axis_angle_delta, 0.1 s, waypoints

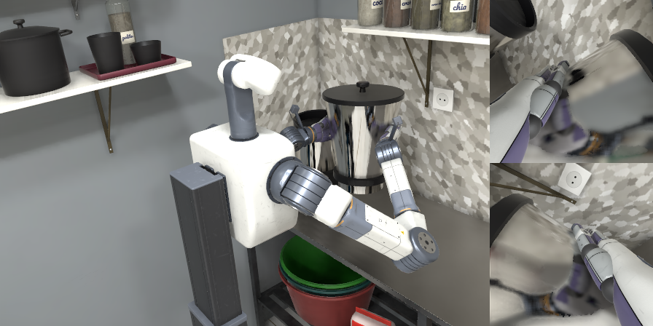R 607 40 429, 16 98 13, 96 -12 -25, 28, tips 55 105 72, 27 144 96, 5 153 102, -18 145 98, -41 124 81. L 575 133 429, 73 -67 13, -68 -69 26, 27, tips 53 -106 71, 27 -144 96, 4 -154 101, -18 -145 97, -41 -124 82. Base. Camera -557 -977 1014, 48 78 -41, 82 -56 -11

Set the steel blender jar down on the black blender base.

right position: -3.8 3.1 7.7; rotation: -0.18 -0.28 0.94 2.6; gripper: 3.4; thumb: 0.0 -0.6 0.9; index: 0.0 0.0 0.0; little: 0.1 -0.2 0.4
left position: -2.5 -0.5 7.6; rotation: 0.86 -0.41 -0.29 1.9; gripper: 3.5; thumb: 0.6 0.7 0.8; index: 0.0 0.0 0.0; middle: 0.0 0.0 0.0; ring: 0.1 0.1 0.0; little: 0.2 0.5 0.7
